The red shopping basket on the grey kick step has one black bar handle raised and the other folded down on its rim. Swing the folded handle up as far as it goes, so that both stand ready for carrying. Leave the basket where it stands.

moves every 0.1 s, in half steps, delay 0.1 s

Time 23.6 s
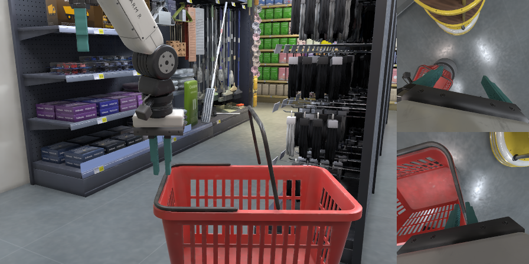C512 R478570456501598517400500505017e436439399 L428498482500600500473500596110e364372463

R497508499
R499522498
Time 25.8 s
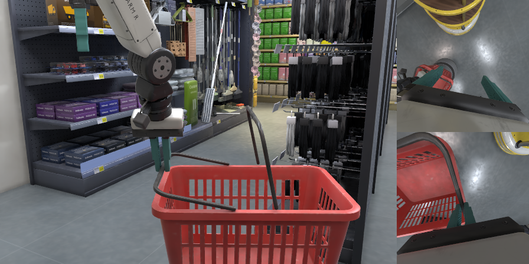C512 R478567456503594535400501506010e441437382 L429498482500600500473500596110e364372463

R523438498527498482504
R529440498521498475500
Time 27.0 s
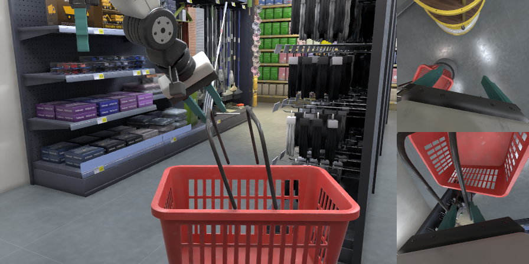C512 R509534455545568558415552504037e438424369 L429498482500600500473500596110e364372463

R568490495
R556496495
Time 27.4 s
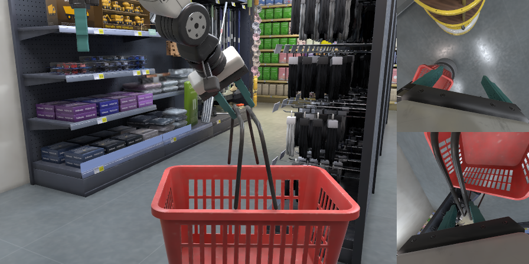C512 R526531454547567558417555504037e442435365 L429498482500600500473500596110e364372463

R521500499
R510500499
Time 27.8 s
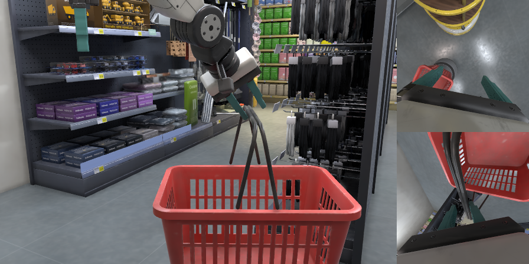C512 R532532454547567558417555504037e443441364 L429498482500600500473500596110e364372463

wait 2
R498496501
R496494499
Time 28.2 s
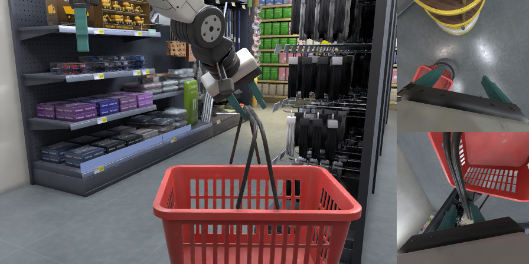C512 R532532453547566558417556504037e443441364 L429498482500600500473500596110e364372463

hold
hold
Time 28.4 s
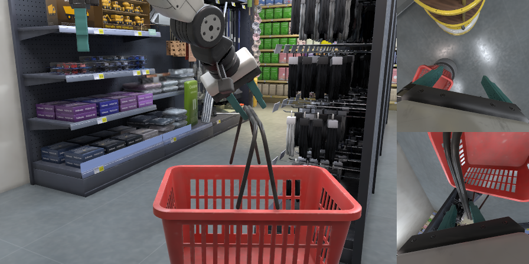C512 R532532453547566558417556504037e443440364 L429498482500600500473500596110e364372463

hold
R489494498
R474486492
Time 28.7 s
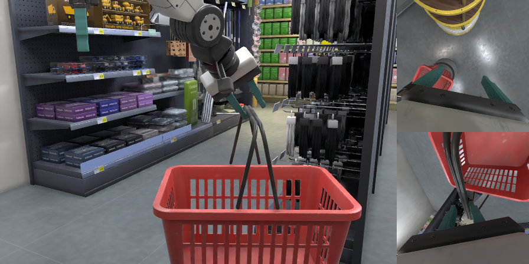C512 R532532453547566558417556504037e443440364 L429498482500600500473500596110e364372463

R455466480
R444446467
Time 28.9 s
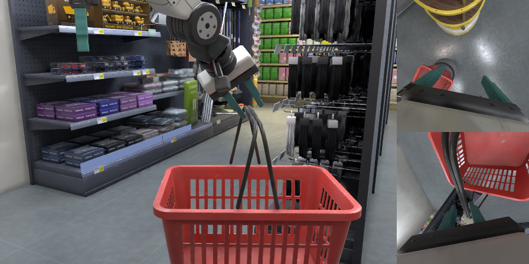C512 R529531453548566558417556504036e442437363 L429498482500600500473500596110e364372463

R449446465
R460454472
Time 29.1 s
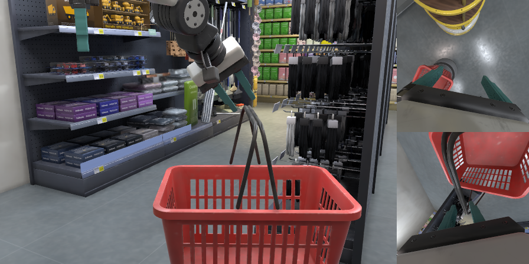C512 R523525449548566558417556505036e439427361 L429498482500600500473500596110e364372463

R465458474 L500500500
R467456474
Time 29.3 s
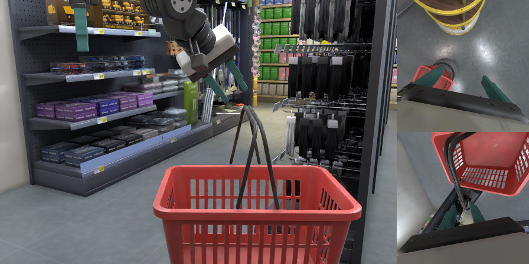C512 R520521447548566558417556504036e436420358 L428498482500600500473500596110e364372463

R468458475
R471462479
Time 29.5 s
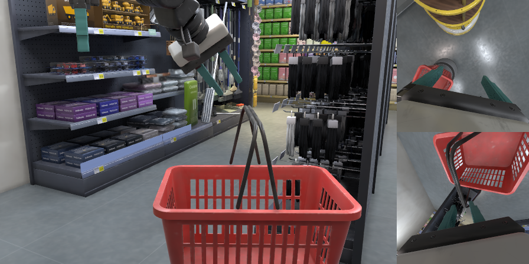C512 R516515443548566558417556505036e434415355 L429498482500600500473500596110e364372463

R482478485
R494492494
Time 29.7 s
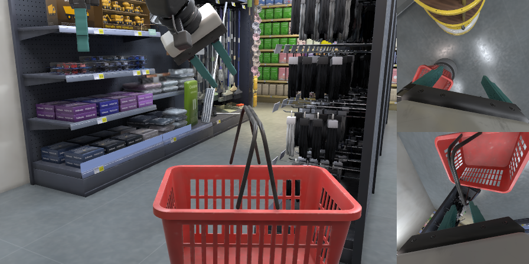C512 R513511441548566558417556504036e431411353 L429498482500600500473500596110e364372463

hold
hold
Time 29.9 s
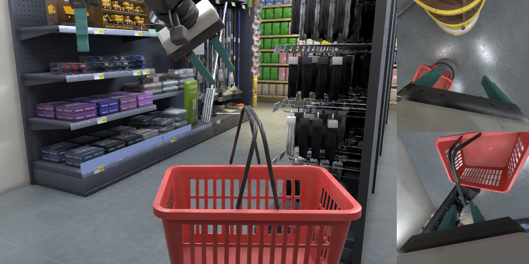C512 R512510440548566558417556504036e430410352 L429498482500600500473500596110e364372463

hold
hold
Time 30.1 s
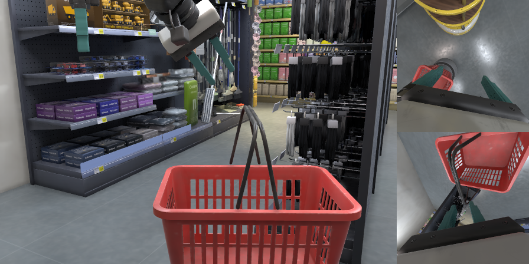C512 R512510440547566558417556504036e430410352 L429498482500600500473500596110e364372463

hold
hold
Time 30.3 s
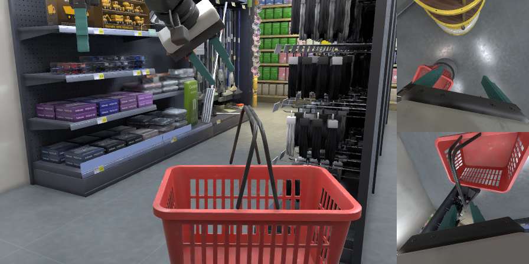C512 R512510440547566558417556504036e430410352 L429498482500600500473500596110e364372463

hold
hold
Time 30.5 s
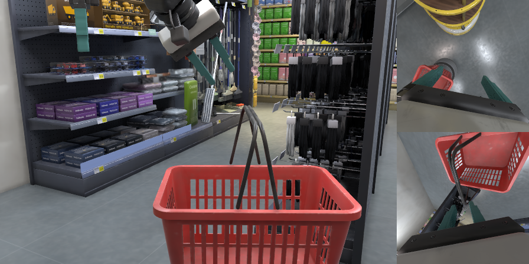C512 R512510440547566558417556504036e430410352 L429498482500600500473500596110e364372463

hold
hold
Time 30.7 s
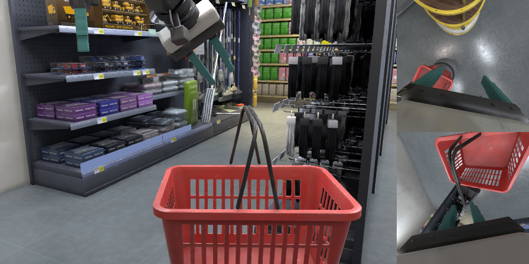C512 R512510440547566558417556504036e430410352 L429498482500600500473500596110e364372463

done
